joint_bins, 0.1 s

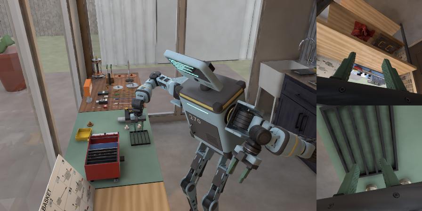R joints 115 103 -114 131 -105 74 -32, 276 -458 864, 1 0 -100, 88 -47 1, 43. L joints 142 105 -95 136 -89 84 -159, 356 432 1088, 49 -9 -87, 19 98 0, 54. Torso joints 442. Base. Camera 1123 873 1840, -55 -71 -45, -79 62 0

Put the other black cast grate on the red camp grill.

126 127 126 127 126 125 131 99 128 128 128 128 128 128 128 126 128 128 128 128
